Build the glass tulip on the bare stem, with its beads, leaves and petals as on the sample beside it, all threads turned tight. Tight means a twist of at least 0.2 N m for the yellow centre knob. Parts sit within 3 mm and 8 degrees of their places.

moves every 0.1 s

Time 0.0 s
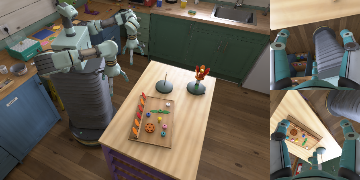C547 R467674427500600500508500600142t500418647i571541647m429541647e403614397 L492686511500600500492500400142t500582647i571459647m429459647e482641579

R499498501 L499499501
R499496501 L499496501
R499489501e503491501 L499489501e500491499
R499479501e503481501 L499479501e500482499
R499470502e503472501 L498471501e500473499
R498467502e503469501 L498468501e500470499
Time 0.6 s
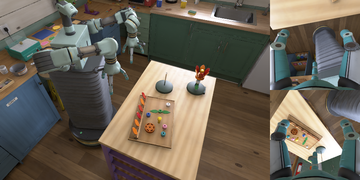C547 R467670427500600500508500600142t500418647i571541647m429541647e402609397 L493681511500600500492500400142t500582647i571459647m429459647e482637579

R498470502e503470500 L498471502e501472499
R498478501e503478500 L499478502e501479499
R499488501
L499495501
hold
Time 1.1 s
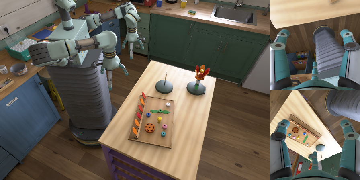C547 R467662427500600500508500600142t500418647i571541647m429541647e403602397 L492674511500600500492500400142t500582647i571459647m429459647e482629579

hold
hold
hold
B501499495
B504497487
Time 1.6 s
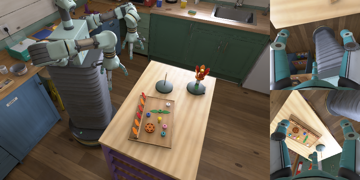C547 R466662427500600500509500600142t500418647i571541647m429541647e402602397 L492674510500600500491500400142t500582647i571459647m429459647e482629579

B507495476
B509492466
B511490456
B513488448
B516486440
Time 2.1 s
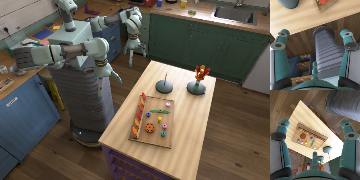C547 R456662409500600500524500597142t500418647i571541647m429541647e390602390 L495674488500600500477500403142t500582647i571459647m429459647e493629560

B517484433
B519483427
B520481422
B521480419
B521480416
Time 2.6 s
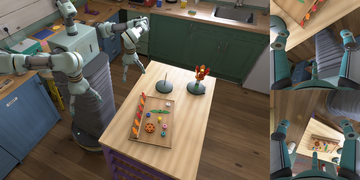C547 R431662382500600500549500587142t500418647i571541647m429541647e363602382 L489674448500600500451500413142t500582647i571459647m429459647e507629519

B521480415
B521479415
B521480416
B520481419
B520482423
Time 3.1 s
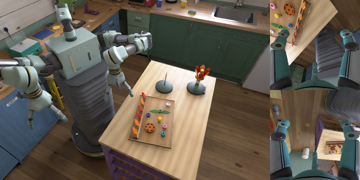C547 R396662361500600500573500569142t500418647i571541647m429541647e330602382 L471674407500600500427500431142t500582647i571459647m429459647e509629469

B519482428
B517484433
B515486440
B513488449
B511490458
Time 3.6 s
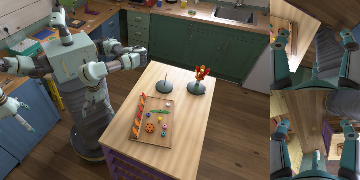C547 R369662354500600500585500553142t500418647i571541647m429541647e307602388 L452674383500600500415500447142t500582647i571459647m429459647e501629432

B509493467
B506495476
B503497487
hold
hold
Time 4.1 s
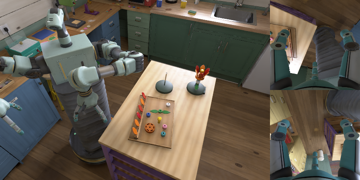C547 R359662353500600500589500546142t500418647i571541647m429541647e299601391 L444674375500600500411500454142t500582647i571459647m429459647e496629421

hold
hold
hold
L505497504t500497500i497502500m503502500
L513495509t500488500i490506500m510506500
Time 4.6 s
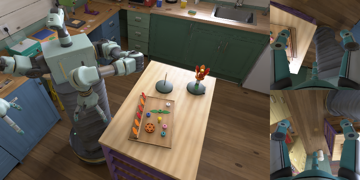C547 R359662352500600500589500546142t500418647i571541647m429541647e300602391 L444674376500600500411500454142t500580647i569460647m431460647e496629421

L529497519500499500500t500488500i490506500m510506500
L543502527500498500500t500490500i490505500m510505500
L555510534500495500500t500493500i490505500m509505500
L562518538500494500500t500494500i490506500m510506500
L564524540500492500500t500495500i491506500m510506500
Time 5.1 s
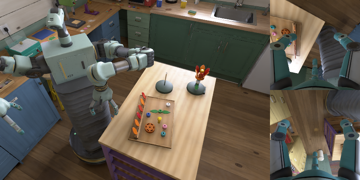C547 R360662353500600500589500546142t500418647i571541647m429541647e300601391 L462676386500600500414500450109t500565647i553469647m447469647e510631432

L564529540500491500500t500494500i491506500m509506500e549527551
L563531540500491500500t500493500i490506500m510506500e545528554
L563534540500491500500t500492500i490506500m510506500e541530556
L562536539500491500500t500492500i490506500m510506500
L561538539500490500500t500492500i490506500m510506500
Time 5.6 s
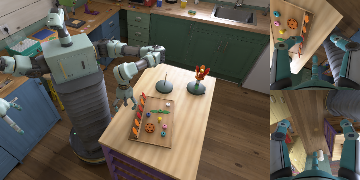C547 R359662353500600500589500546142t500418647i571541647m429541647e299602391 L486689400500600500420499440080t500554647i539478647m461478647e528641453

L560540538500490500500t500492500i489506500m511506500
L559542537501490500500t500492500i489506500m511506500
L557546536501491499500t500489500i495503500m505503500
L554548534500491499500t500488500i495502500m504502500
L549551531500492499500t500488500
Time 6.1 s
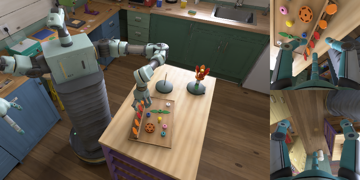C547 R360662353500600500589500546142t500418647i571541647m429541647e299601391 L508707413500600500428500430054t500539647i528484647m471484647e536651475

L542551527500493500500t500497499i495503499m506503499
L533548521500495500500t500491497i487508495m514508495
L524543515t500497499i498502499m503502499
L515533510t500491498i493504497m507504497
L508523506t500500501i507496502m493496502
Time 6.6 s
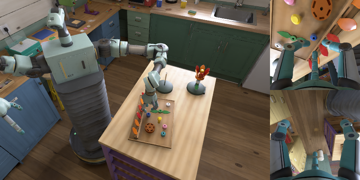C547 R360662353500600500589500546142t500418647i571541647m429541647e300601391 L520724420499600500432500426034t500529645i520489644m480489644e538660487

L504513504
hold
Lt500501501
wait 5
L499498501
L499497501
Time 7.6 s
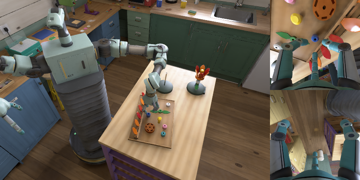C547 R360662353500600500589500546142t500418647i571541647m429541647e300601391 L520726420500600500432500426045t500531647i526485646m474485646e538661489

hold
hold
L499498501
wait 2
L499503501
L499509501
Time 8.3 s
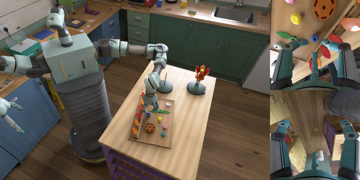C547 R360662353500600500589500546142t500418647i571541647m429541647e300601391 L520726420500600500432500426045t500531647i526485646m474485646e538661489

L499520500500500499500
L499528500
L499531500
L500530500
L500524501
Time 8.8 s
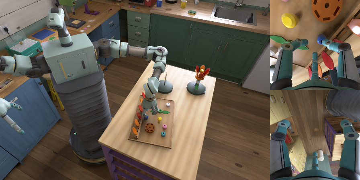C547 R360662353500600500589500546142t500418647i571541647m429541647e300601391 L520737420500600500432500426045t500531647i526485646m474485646e538666488

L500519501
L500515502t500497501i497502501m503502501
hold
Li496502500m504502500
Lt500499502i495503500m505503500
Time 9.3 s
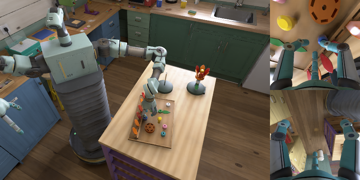C547 R359662353500600500589500546142t500418647i571541647m429541647e300601390 L519737419499600497432497427036t500525645i523487647m477487647e538667488

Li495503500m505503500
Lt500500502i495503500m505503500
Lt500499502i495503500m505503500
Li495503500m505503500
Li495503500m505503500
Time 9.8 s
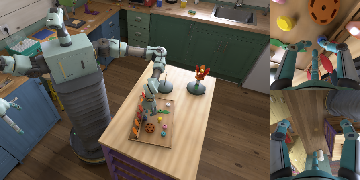C547 R359662353500600500589500546142t500418647i571541647m429541647e300601390 L519737419499600497432497427025t500523645i516491647m484491647e538667488

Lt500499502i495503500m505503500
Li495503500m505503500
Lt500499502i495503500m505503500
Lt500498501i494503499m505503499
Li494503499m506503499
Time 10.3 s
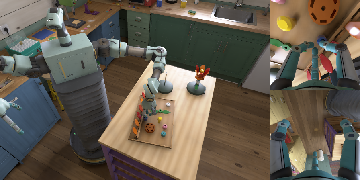C547 R359662353500600500589500546142t500418647i571541647m429541647e300601390 L519737419499600497432497427013t500522645i509495647m491495647e538667488

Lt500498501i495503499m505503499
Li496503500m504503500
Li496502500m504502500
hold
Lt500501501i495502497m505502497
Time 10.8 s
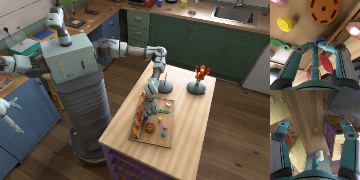C547 R359662353500600500589500546142t500418647i571541647m429541647e300601390 L520737419499600497432497427006t500519644i507497648m493497648e538667488

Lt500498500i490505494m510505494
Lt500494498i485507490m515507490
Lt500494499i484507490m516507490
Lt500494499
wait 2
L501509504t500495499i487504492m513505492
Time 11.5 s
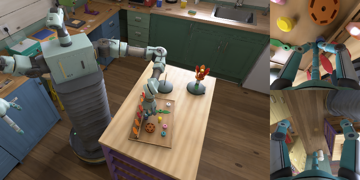C547 R359662353500600500589500546142t500418647i571541647m429541647e300601390 L520738419500600497432498427003t500517643i505500646m494500646e538667488

L499506501t500497501i496499496m505500496
L499502501t500499503i506493500m495494500
L499497501t500501503i510491500m490492500
L500492502t500503503i509493501m491493501
L500487502t500505503i508495501m492495501
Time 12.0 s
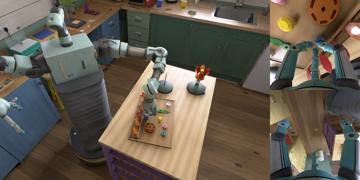C547 R360662353500600500589500546142t500418647i571541647m429541647e300601390 L519737419500600499432500426017t500517646i514492646m486492646e537667486

L497482499t500513502i511494501m489493501
L494479496t500513501
L491481493t500512500
L490485491i503498500
L491490491t500503499
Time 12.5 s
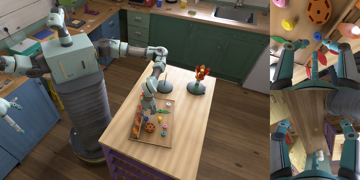C547 R360662353500600500589500546142t500418647i571541647m429541647e299601391 L517731416501600500432500426042t500533648i523487647m477487647e538664484

L494494493t500497499
Lt500495499
L498498499t500495500
hold
hold
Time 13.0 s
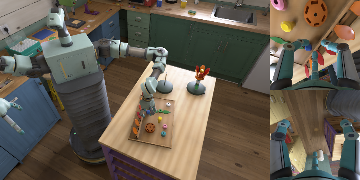C547 R360662353500600500589500546142t500418647i571541647m429541647e300601391 L516730415500600500432500426039t500528647i524487647m476486647e537664482

hold
hold
hold
hold
hold
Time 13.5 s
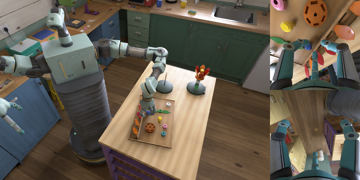C547 R360662353500600500589500546142t500418647i571541647m429541647e299601391 L516730415500600500432500426039t500527647i524487647m476486647e537664482

hold
L501495503499502503500t500503500i502498500m498499500
L503492506498506507500
L507490512494516518500
L511493518490525529500
L514499522484532536500i501500500
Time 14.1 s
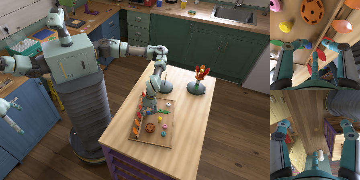C547 R359662353500600500589500546142t500418647i571541647m429541647e299601391 L517728417486599498425488436044t500530647i525485647m475485647e538664488

L516504523479534539500
L515508520476531536500
L513511516476527532500
L508511511480519523500
L505510507486512515500
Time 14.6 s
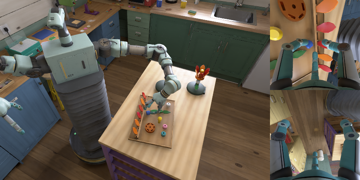C547 R360662353500600500589500546142t500418647i571541647m429541647e300601391 L521731424441580488424440476044t500530647i526485647m475485647e537668498

L501507504
hold
hold
hold
hold
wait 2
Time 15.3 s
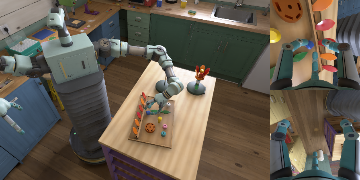C547 R360662353500600500589500546142t500418647i571541647m429541647e300601391 L522733425435575486427434484044t500530647i526485647m475485647e537670498

L499502501
L499506501500501501500
L498511501
L498515501
L499516501
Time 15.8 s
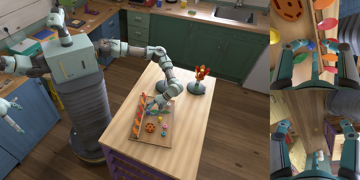C547 R360662353500600500589500546142t500418647i571541647m429541647e300601391 L521736425434574487427433485044t500530647i526485647m475485647e537672497

L499516501
L499513501
L499511501
L499507501
hold
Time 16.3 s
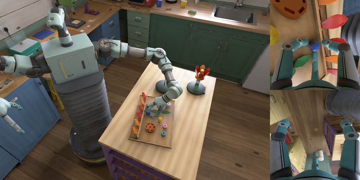C547 R360662353500600500589500546142t500418647i571541647m429541647e300601391 L521741425434574487427433485044t500530647i526486647m474486647e537674496

hold
Lt500495500i496501500m505502500
Lt500494500i496502500
Li496502500m506502500
Lt500494500i496502501m506502500
Lt500499499i496502500m505503499
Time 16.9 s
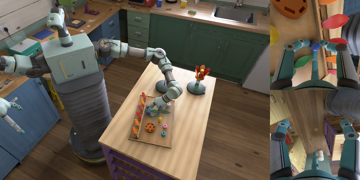C547 R360662353500600500589500546142t500418647i571541647m429541647e300601391 L521741425434574487427433485034t500525647i522488646m479488647e537674496

Li495502500m501500499
Lt500496498i496502498m505503498
Lt500491497i491504496m510505495
Lt500490497i490505495m512507495
hold
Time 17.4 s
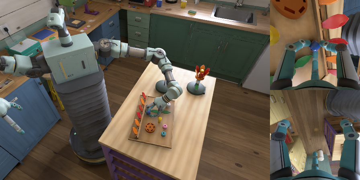C547 R360662353500600500589500546142t500418647i571541647m429541647e300601391 L521741425434574487427433485029t500523646i520489646m481489647e537674496

hold
L499494501
L499489501
L500483500502499497500
L500479499505498494500t500496498i489504495m512504495
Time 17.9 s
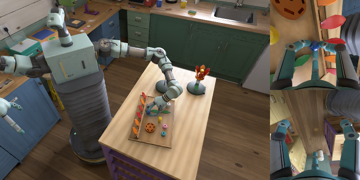C547 R360662353500600500589500546142t500418647i571541647m429541647e300601391 L521739425435575487427433484027t500520645i520490646m481491646e537673496

L500480499510496487500
L500482498515494480500t500496499i489503496
L500486498518492475500
L500488498519490472500t500495499m513504495
L500491498519489471500t500494498i487504495m514505494
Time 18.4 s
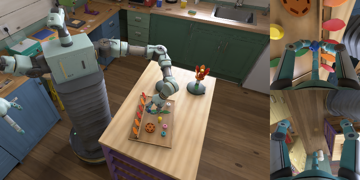C547 R360662353500600500589500546142t500418647i571541647m429541647e300601391 L522734425455589498416457468026t500520646i520490646m481490646e538667495

L500493498518488470500t500493497i485505493m516505493
L499495497517488469500i484506493
L499497497515488468500m517506492
L499500497513488467500i484505493
L500502497512488467500
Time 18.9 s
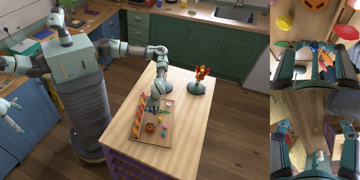C547 R360662353500600500589500546142t500418647i571541647m429541647e300601391 L523733424489598513413497451026t500519645i520490646m482490646e538663484

L500505498511488466500
L500507498509488467500m517505493
L500509498507491472500t500496499i486503494m515504494
L501510498504493479500t500498499i488502495m513503495
L501510499i487502495
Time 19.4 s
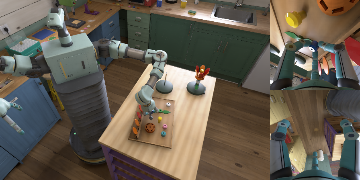C547 R360662353500600500589500546142t500418647i571541647m429541647e299601391 L525736423528592528430539441026t500519646i520489646m481490647e535662469

L500510500501498494500t500498499m514503494
L500510502
L500508501
L500505501t500498500
Lt500499500
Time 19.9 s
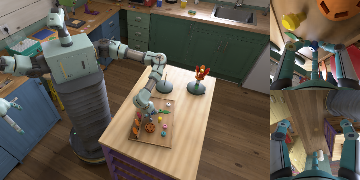C547 R360662353500600500589500546142t500418647i571541647m429541647e299601391 L525740423533590529433544440026t500519646i520489646m481490647e534664467

hold
Lm515503494
hold
Li486503494
Li490502496m511503495
Lt500499500i496501499m504501499
Lt500501500i501500500m499500500
Lt500502500i502499500m498499500
Lt500504500i503498500m497498500
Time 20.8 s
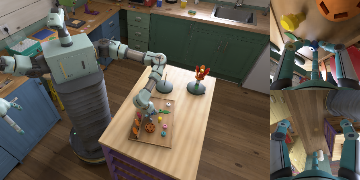C547 R360662353500600500589500546142t500418647i571541647m429541647e299601391 L525740423533590529433544440029t500520646i522489646m480490647e534664467

Lt500505500i503497500m497497500
Lt500508500i505496500m495496500
Li502498500
hold
Li500499500
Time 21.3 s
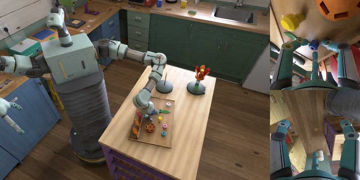C547 R360662353500600500589500546142t500418647i571541647m429541647e299601391 L525740423533590529433544440044t500529646i526485646m474485647e534664467

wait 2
L498494500
L496488498499499500500t500502501i501500500m499499500
L494480496495492500500
L494475496490483500500
L497475498482468501500
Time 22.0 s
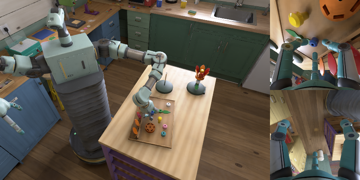C547 R360662353500600500589500546142t500418647i571541647m429541647e299601391 L524736422531591528437541435046t500531647i526485647m473484647e534662467

L501479502476455503500
L505485506473445505500
L508489509474440507500
L510493510477440509500
L510496509481444510500
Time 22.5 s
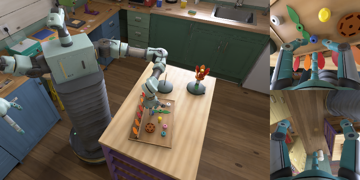C547 R360662353500600500589500546142t500418647i571541647m429541647e299601391 L525730423509599509500509400046t500531647i527485647m473484647e537667484

L509500507486456509500
L506502505491470507500
L503502503495483504500
hold
hold
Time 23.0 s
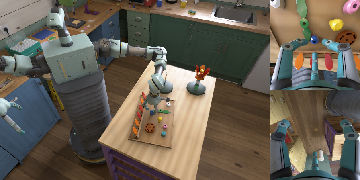C547 R360662353500600500589500546142t500418647i571541647m429541647e300601391 L527731424500600500533500406046t500531647i527485647m473484647e537670494

hold
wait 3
L500504502
L501510502
L501518502
L501522502
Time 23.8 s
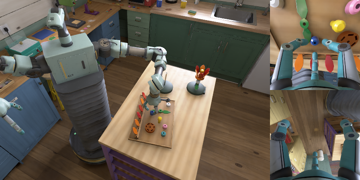C547 R360662353500600500589500546142t500418647i571541647m429541647e300601391 L527734425500600500534500406046t500531647i527485647m473484647e537671494

L500523501
L500520501
L499513501
L499506501
hold
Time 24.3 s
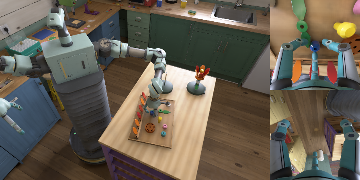C547 R360662353500600500589500546142t500418647i571541647m429541647e300601391 L527741425500600500534500406046t500531647i527485647m473484647e537674494

Lt500495500i496502500m504503500
Lt500494500m505503500
Lt500494500i496502500m505503500
Lt500494500i496502500m505503500
Lt500494500i496502500m505503500
